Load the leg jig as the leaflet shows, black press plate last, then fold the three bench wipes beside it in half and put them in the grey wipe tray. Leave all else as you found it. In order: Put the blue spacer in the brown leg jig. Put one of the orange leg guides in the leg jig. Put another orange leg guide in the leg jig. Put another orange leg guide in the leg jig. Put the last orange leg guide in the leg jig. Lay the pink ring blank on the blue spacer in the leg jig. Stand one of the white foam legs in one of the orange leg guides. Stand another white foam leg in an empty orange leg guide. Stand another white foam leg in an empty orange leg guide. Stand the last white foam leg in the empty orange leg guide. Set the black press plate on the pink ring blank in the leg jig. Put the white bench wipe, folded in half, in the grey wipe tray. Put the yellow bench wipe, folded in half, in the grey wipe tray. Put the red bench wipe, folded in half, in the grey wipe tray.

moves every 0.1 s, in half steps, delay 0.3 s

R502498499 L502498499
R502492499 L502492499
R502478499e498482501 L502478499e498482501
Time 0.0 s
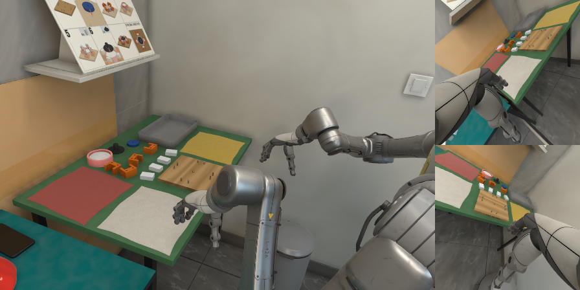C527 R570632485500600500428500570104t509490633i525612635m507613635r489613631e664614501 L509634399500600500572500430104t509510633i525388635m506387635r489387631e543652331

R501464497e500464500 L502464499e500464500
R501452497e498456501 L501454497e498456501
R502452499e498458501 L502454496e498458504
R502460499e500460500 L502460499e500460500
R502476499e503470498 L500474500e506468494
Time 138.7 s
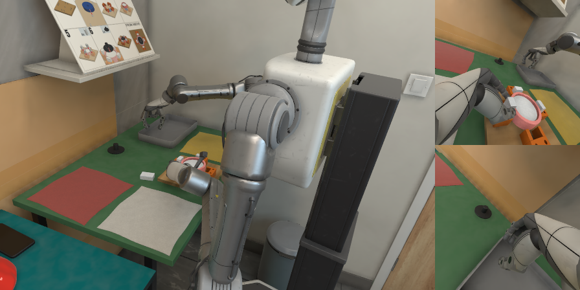C527 R442649579500600499400500508040t514523634i526579635m506579635r489543572e556592579 L490653500529550581594499467011t515469634i517431635m507453572r489455564e521646367

L501506497t499495499
L501502497t499495499
Lt499495499
Lt499495499
Lt499495499
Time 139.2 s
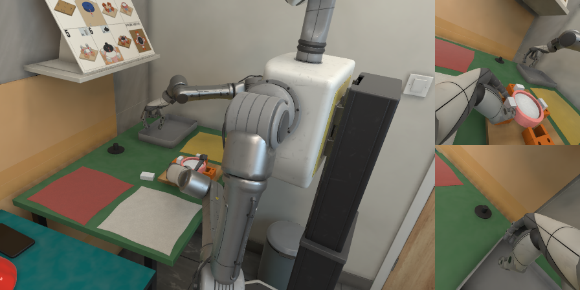C527 R442649579500600499400500508040t514523634i526579635m506579635r489543572e556592579 L490656500529550581594499467011t515469634i517431635m507453572r489455564e522647367

Lt499495499
Lt499495499
Lt499497499i500502499
Lt500500499i500501500
Lt500501500i500499500
Lt500501500
Lt500501500i500499500
Lt500501500i500499500
Lt499505500i500495500
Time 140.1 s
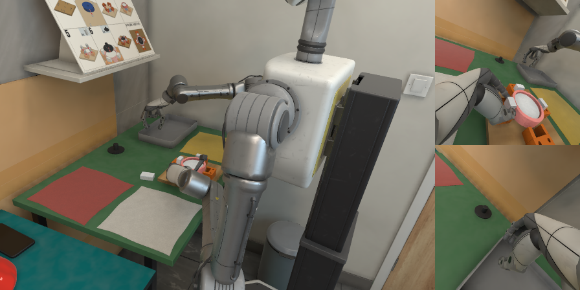C527 R442649579500600499400500508040t514523634i526579635m506579635r489543572e556592579 L490656500529550581594499467013t515470634i517430636m507453572r489455564e522646367

Lt499506500i500493500m500500502r500501504
Lt499504500r500501505
Lm500500506r500501505
Li499499500m500500506r500501504
hold
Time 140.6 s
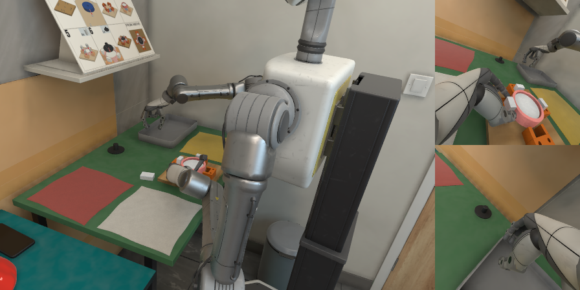C527 R442649579500600499400500508040t514523634i526579635m506579635r489543572e556592579 L490656500529550581594499467020t514475634i517425636m507453573r489455565e522646367

hold
hold
L501480497t500501500e481498500
L499460498499500503500e471496502
L494454499495504508500
L491458501490508514500
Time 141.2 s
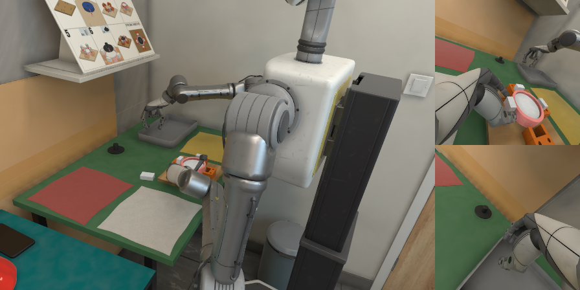C527 R442649579500600499400500508040t514523634i526579635m506579635r489543572e556592579 L490656500529550581594499467023t514476634i516422636m507453580r489457571e522646367

L487470502487512520500
L485480503485514524500
L485486503485514524500
L484490501484514523500
L485492503482514524500
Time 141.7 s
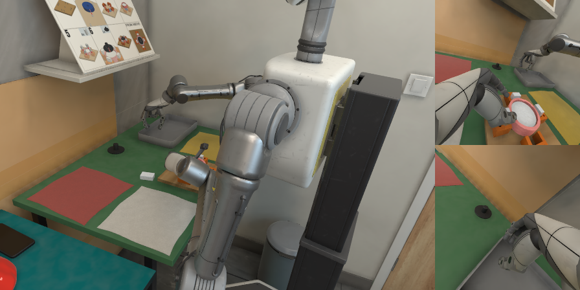C527 R442649579500600499400500508040t514523634i526579635m506579635r489543572e556592579 L487647500527558577592506462024t514477634i516422636m507453580r489457571e510645368

L484492501483514525500e428474514
L485494503485514524500e431472514
L485494503485514524500
L485494503483514525500
L485494503482514524500
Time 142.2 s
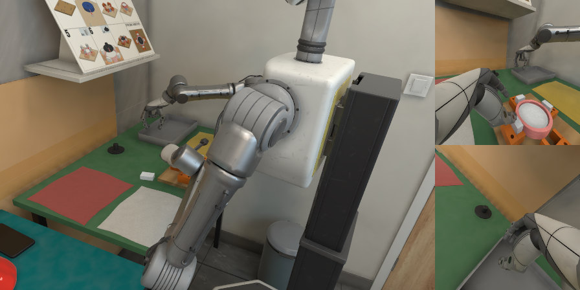C527 R442649579500600500400500508040t514523634i526579635m506579635r489543572e556592579 L483645501521575563584520449024t514477634i516422636m507453580r489457571e491639371

L487494502484514523500
L487494502485514524500
L487494502483514525500
L485496503483514525500
L485498503484514523500e452466522
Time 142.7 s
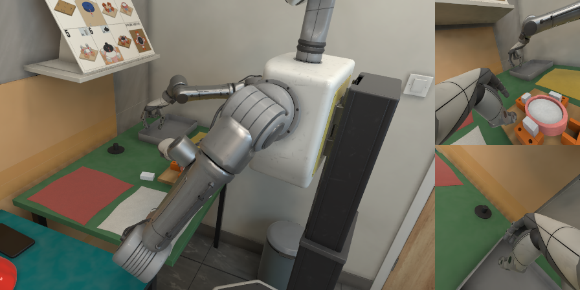C527 R442649579500600500400500508040t514523634i526579635m506579635r489543572e556592579 L478644501510587548570528435024t514477634i516422636m507453580r489457571e477632376

L487500502484514523500e455464522
L487502502485514524500
L487502502485514524500
L487502502482514524500
L488504503482514524500
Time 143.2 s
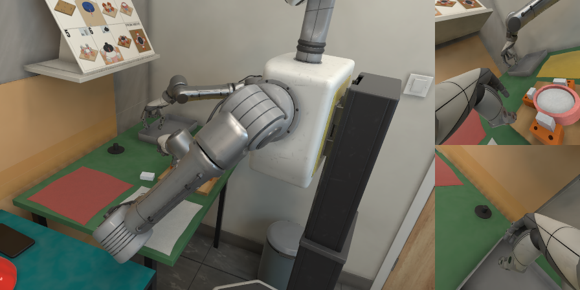C527 R442649579500600500400500508040t514523634i526579635m506579635r489543572e556592579 L473645502494594534554532422024t514477634i516422636m507453580r489457571e465624382

L488508503485514524500
L487508502485514524500
L487508502485514524500e474472522
L487508502485514524500
L487510502482512524500
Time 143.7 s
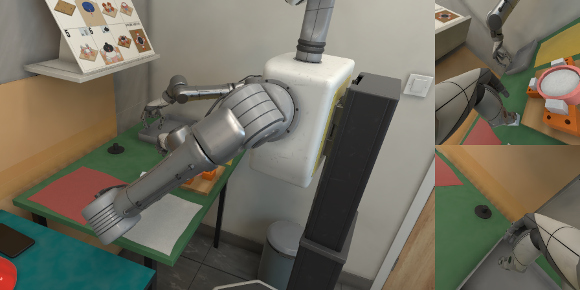C527 R442649579500600500400500508040t514523634i526579635m506579635r489543572e556592579 L468646502475594522535529411024t514477634i516422636m507453580r489457571e458617387

L488510500482512524500
L488508500485514524500
L487508502485514524500
L487510502484514523500
L487512499484514523500e484474523
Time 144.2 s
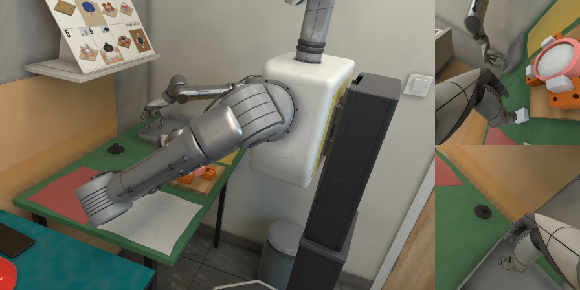C527 R442649579500600500400500508040t514523634i526579635m506579635r489543572e556592579 L464649503456589511518521404024t514477634i516422636m507453580r489457571e452611393

L487514499485514524500
L487518502485512524500
L488526500486510519500
L493532500490508514500
L498532497495506508500
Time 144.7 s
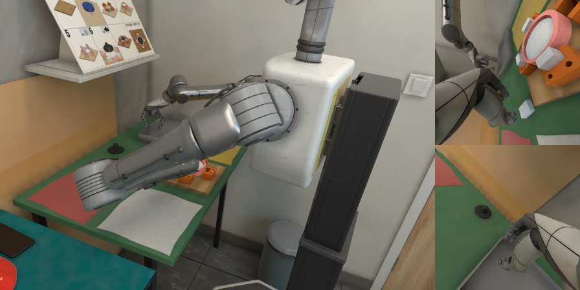C527 R442649579500600500400500508040t514523634i526579635m506579635r489543572e556592579 L459652503438578506501509400024t514477634i516422636m507453580r489457571e448606399

L501528497
L501516497500500500500
hold
hold
hold
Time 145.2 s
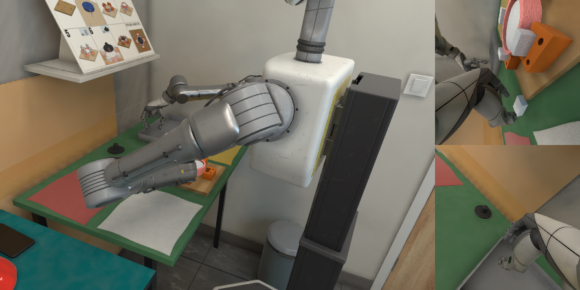C527 R442649579500600499400500508040t514523634i526579635m506579635r489543572e556592579 L457660504429571504494500400024t514477634i516422636m507453580r489457571e450607401

L501502497
L501506497
L501508497
L499508498e498498504
L499508498
L502508499
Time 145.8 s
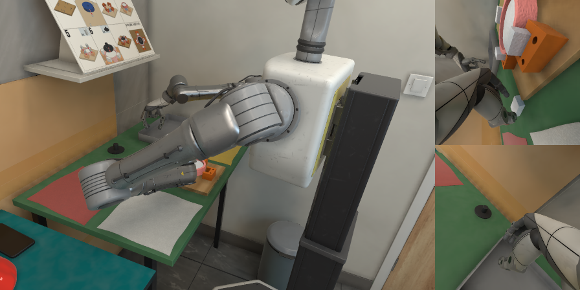C527 R442649579500600499400500508040t514523634i526579635m506579635r489543572e556592579 L457662504429571504494500400024t514477634i516422636m507453580r489457571e450608401

L502508499
L501508497
L501508497
L501508497
L502508499
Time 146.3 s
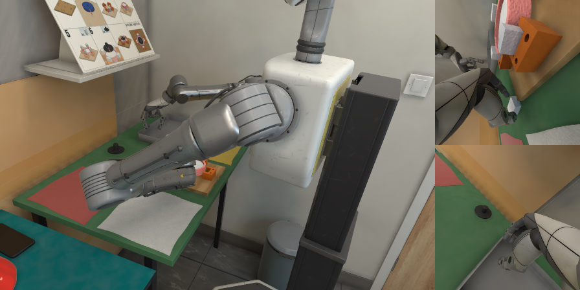C527 R442649579500600499400500508040t514523634i526579635m506579635r489543572e556592579 L456664504429571504494500400024t514477634i516422636m507453580r489457571e450609401

L502508499
L501506497
L501502497
hold
hold
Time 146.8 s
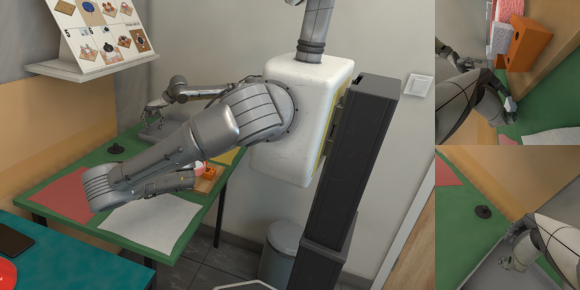C527 R442649579500600499400500508040t514523634i526579635m506579635r489543572e556592579 L456667504429571504495500400024t514477634i516422636m507453580r489457571e451610401

Lt500496500i500505500
Lt501495500i500506500
Lt501495500i501507500
Lt501496500i501507500
Lt501496500i501507499
Li501508499
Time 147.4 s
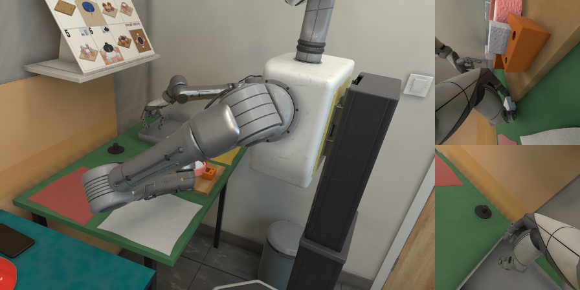C527 R442649579500600499400500508040t514523634i526579635m506579635r489543572e556592579 L456667504429571504494500400018t515473634i516425636m507453580r489457571e452610401

Lt500498500i501506499
Lt500494499i501509498m500500499r500500499
Lt501489497i502513496m500500496r500500497
Lt501489497i502513496
Lt501488497i502513497m500500497r500500497
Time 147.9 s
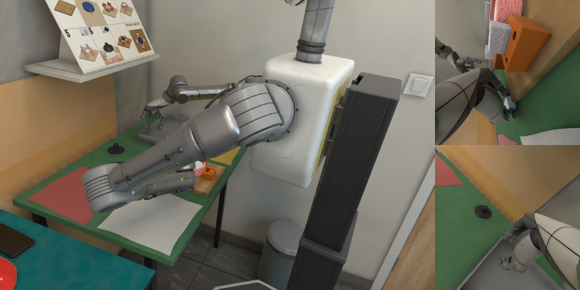C527 R442649579500600499400500508040t514523634i526579635m506579635r489543572e556592579 L456667504429571504494501400014t515471634i516428636m507453580r489457571e452610401

Lt501489497m500500497r500500497
Lt501489497m500500497r500500497
Lt501490498m500500497r500500497
Lt500491498m500500497r500499497
Lt500491498i502513496m500500497r500499497
